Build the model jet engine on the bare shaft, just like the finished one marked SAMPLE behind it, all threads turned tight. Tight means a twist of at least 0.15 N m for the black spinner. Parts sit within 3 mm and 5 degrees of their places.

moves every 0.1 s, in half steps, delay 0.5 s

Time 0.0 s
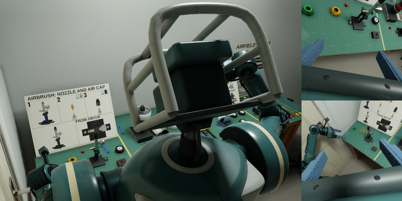C531 R524593421419556516522503598110e617617429 L435681414510565575594469514110e469683322

hold
B500499501
B501497502
B502493504
B502490506
B503486508
B503483510
B504480512
B505477513
B506475515
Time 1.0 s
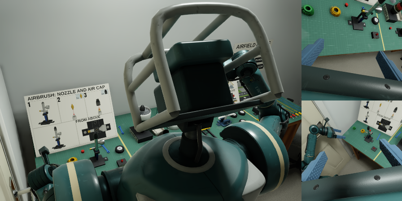C531 R525593422419556516521503598110e617617431 L436681415510565575594469514110e470683323

B507472517
B507470518
B507467519
B508466521
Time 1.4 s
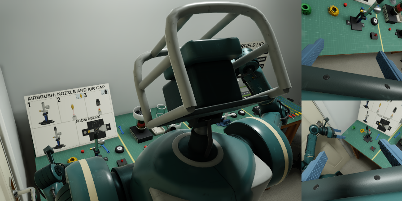C531 R528593426418556514518503598110e620617437 L439681416508565575594469517110e476683325

B509464522
B509463522
B509461523
B509460524
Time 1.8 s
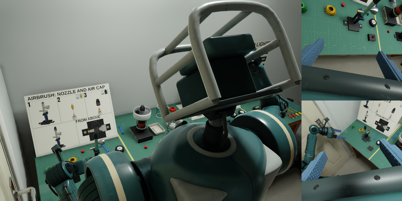C531 R533593433418556510514503599110e624617449 L445681419504565576593469521110e486683330

B509460524
B509460524
B509460524
B509460524
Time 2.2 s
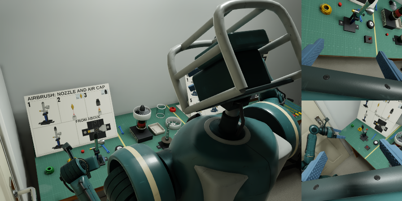C531 R539593445417556504507503600110e630617469 L452681424499565576591469528110e502683339

B509460523
B509461523
B509463522
B509465521
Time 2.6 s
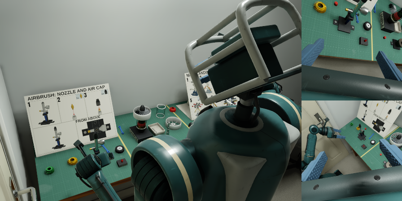C531 R544593454417556499500503600110e633617482 L459681428494565576589469534110e512683346

B508466520
B507468520
B507470518
B506472517
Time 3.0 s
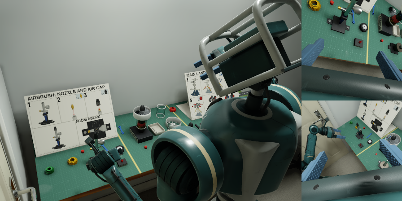C531 R550593466418556493494503600110e636617499 L466681434489565575587469540110e525683355

B506475515
B505478513
B504481511
B503484509
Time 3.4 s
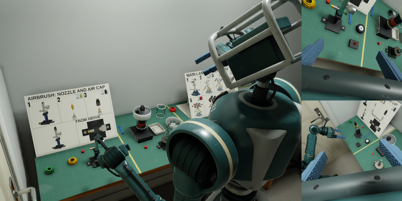C531 R553593476418556488488503599110e637617515 L472681439484565574584469545110e535683364

B503487508
B502491506
B501494504
hold
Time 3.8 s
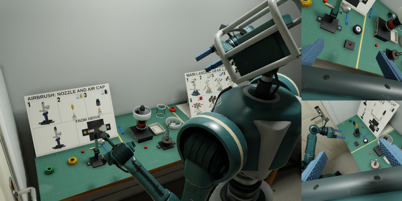C531 R555593484419556484483503599110e638617526 L476681444481565573582469549110e542683371

hold
hold
hold
hold
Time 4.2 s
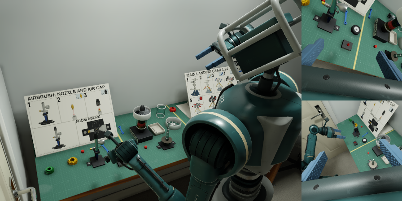C531 R556593488419556482481503598110e638617533 L478681446479565573581469551110e546683375

hold
L496500499500500503500
L486498499498500509500
L471494497495500519500
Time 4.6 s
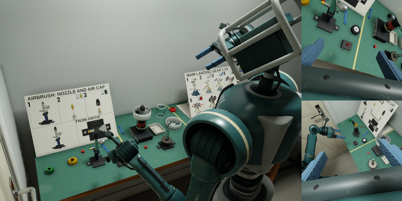C531 R556593488419556482480503598110e638617533 L478681446479565573581469551110e546683375

L457488496490500531500
L441484491487500541500
L426474489484500554500e475498490
L413462486480500566500e470498489
L406446483472502575500e464496487
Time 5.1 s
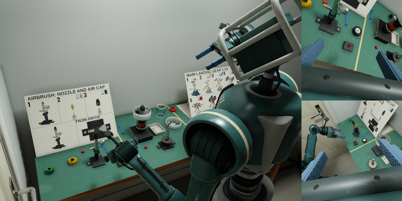C531 R556593488419556482480503598110e638617533 L476681446476565572582473551110e546683375

L401428479465504588500e457494483
L403406480457504597500e454492481
L411386482450504606500e449488477
L423364487441502614500e446484474
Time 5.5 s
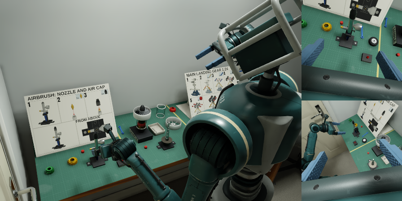C531 R556593488419556482480503598110e638617533 L462676444455560566585507552110e541682373

L447352496434502619500e445482473
L474340507425500627500e442478473
L504340521420498633500e443476472
L534348538416494638500e443470472
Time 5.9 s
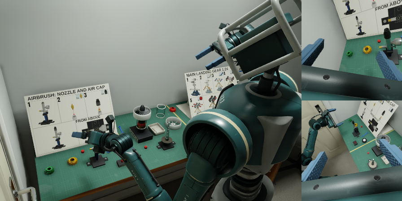C531 R556593488419556482480503598110e638617533 L442660440424536554560570538110e532681370

L562370553411492641500e443466469
L587404568408488645500e444462467
L602444575410488649500
L605490577410490649500
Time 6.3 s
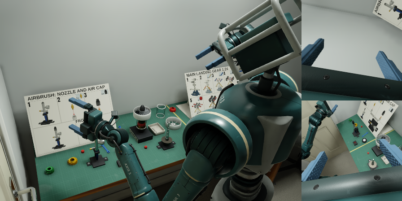C531 R556593488419556482480503598110e638617533 L433628440414486550478597490110e520677364

L596536573413490648500
L577570557417494644500e459454472
L551586539421500632500e459452474
L517594517424502619500e459448474
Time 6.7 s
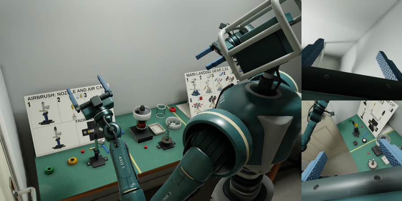C531 R556593488419556482480503598110e638617533 L447604453449449569416510446110e507670358

L488600496427502608500e465450477
L463600475427500600500e469450478
L443592459428498589500e474452479
L430580443431498578500e478456480
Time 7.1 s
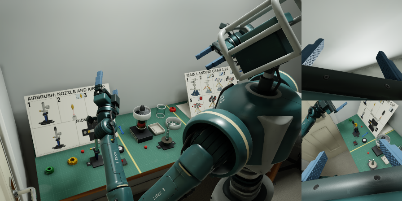C531 R556593488419556482480503598110e638617533 L466613466493471596469410471110e497660351

L423566433433498569500e481458482
L421550426438496560500e485462483
L422534424444494550500e489466486
L431524429452494541500e490472487
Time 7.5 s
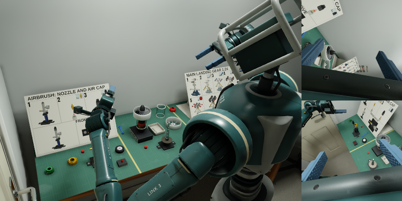C531 R556593488419556482480503598110e638617533 L462633464497523597544413522110e489650346

L444514436459494531500e493476489
L456506446468494523500e495482491
L466502459476494517500e497486495
L479502475486496511500e497492497
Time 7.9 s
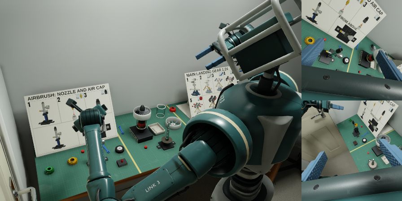C531 R556593488419556482480503598110e638617533 L444647448472560575577467555110e485639341

L490500490493498505500e498496499
hold
hold
hold
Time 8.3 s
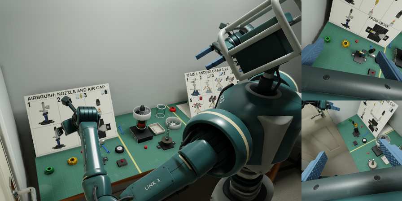C531 R556593488419556482480503598110e638617533 L433649436457570557578497562110e484635339

R500502500
R500510500e500510500 L502510501e500510500
R500524500e500524500 L500524500e500524500
R500538500e500538500 L500538500e500538500
R500548500e504546498 L500548500e501546498
R500556500e510554498 L500558500e504550498
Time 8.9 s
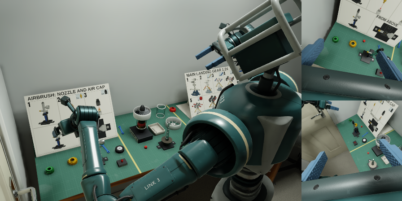C531 R556593488419556482480503598110e638617533 L432649435455571555578500563110e484635339

R500548500e504546498 L500548500e501544498
R500544500e501544498 L500542500e500542500
R500542500e500542500 L500542500e500542500
R500540500e500542500 L500542500e500542500
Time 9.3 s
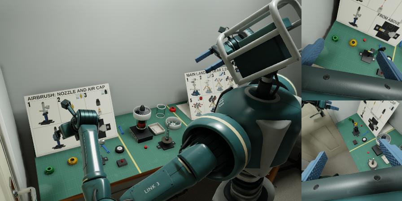C531 R556598488419556482480503598110e638622533 L432654435455571555578500563110e484639339

R500540500e500540500 L500542500e500540500
R500538500e499538502 L500538500e500540500
R500540500e500540500 L500540500e500542500
R500540500e499540502 L500538500e500540500
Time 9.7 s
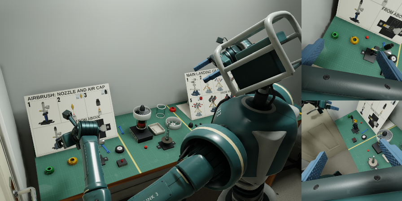C531 R557608488419556482480503598110e639632532 L432664435455571555578500563110e484649339

R500534500e493536502 L500534500e499538502
R500520500e489526504 L500522500e496530502
Le499516502
R500502500
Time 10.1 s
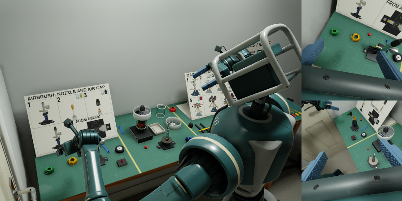C531 R556617488419556482480503598110e639641532 L432673435455571555578500563110e484658339

hold
hold
hold
L486514511500502500460
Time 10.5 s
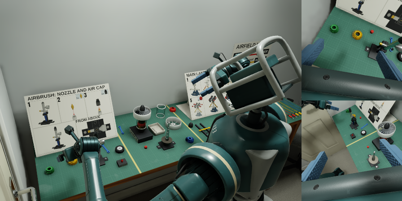C531 R556624488419556482480503598110e638648533 L432680435455571555578500563110e484665339

L471530523500506500460
L458546538500510500460
L454556550500516500463
L456562560500524500500
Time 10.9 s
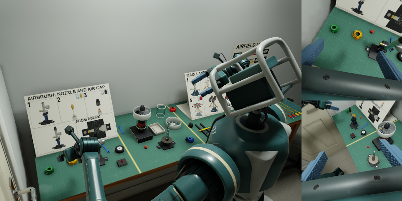C531 R556624488419556482480503598110e638648533 L432680435455571555578500563110e484666339

L465564565502530501500
L476564568502538501500
L487560567502542501500
L496544556502536501500
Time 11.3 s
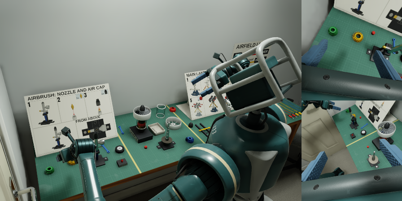C531 R556624488419556482480503598110e638648533 L427686439458571556580500560092e483669344

L501530540502526501500
L502516520500514500500
L501506506
hold
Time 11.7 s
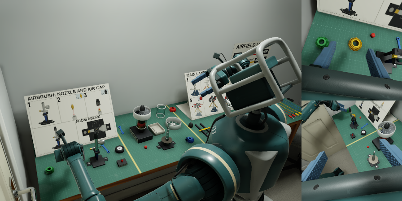C531 R556624488419556482481503598110e638648533 L420699453471571564591500541064e481674359

hold
hold
hold
L498502499
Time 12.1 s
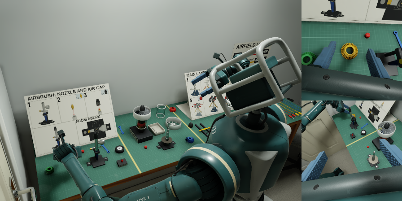C531 R556624488419556482481503598110e638648533 L420706462485571569598499521064e480674370

hold
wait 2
L498520512499500502500
L498540522
L498550522
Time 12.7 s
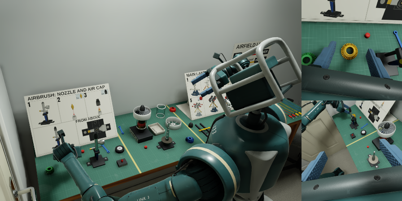C531 R556624488419556482480503598110e638648533 L420706461485571569598499522064e480674370

L497546516
L498540509
L500534503
L498520499
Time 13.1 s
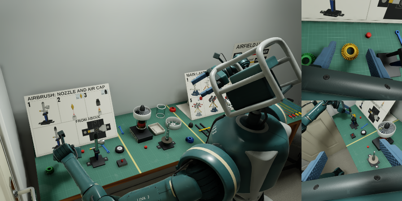C531 R557624488419556482480503598110e638648533 L420709463485571569598500521064e480675370

hold
L500500500502500501500
hold
L500500500
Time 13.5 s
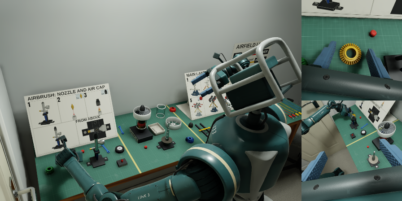C531 R556624488419556482480503598110e638648533 L419718466485571569598500521064e481677376

hold
hold
hold
L500498503
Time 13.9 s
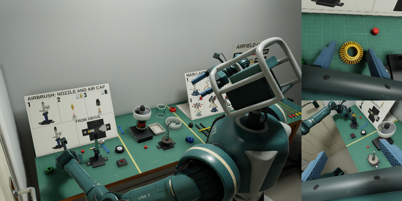C531 R556624488419556482480503598110e638648533 L419720466485571569598500521064e482678376

hold
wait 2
L500500500500500500493
hold
hold
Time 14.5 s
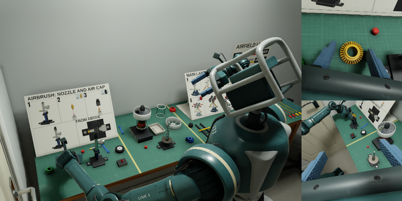C531 R556624488419556482480503598110e638648533 L419720466485570569598500521064e482678376

L500500500500500500493
hold
L500500500500500500493
hold
hold
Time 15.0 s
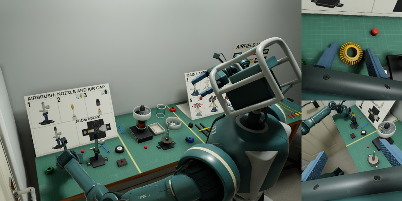C531 R556624488419556482480503598110e638648533 L419720466485571569598500521057e482678376

R494508513498504499500 L500486500
R487520536497512497500 L500464500500500500494
R478532562495522496500 L499442504
R472544583495530493500 L500430510
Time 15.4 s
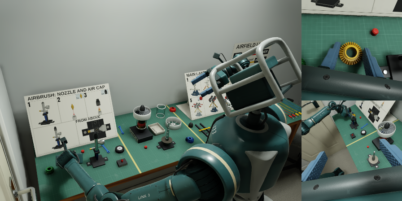C531 R556624488419556482480503598110e638648533 L419720466485571569598500521047e482678376

R469550596495536493500 L495420525
R468554600495538493500 L492412542500502500500
R468552600492538494500 L491410555
R468554600492538494500 L489408558500502500500
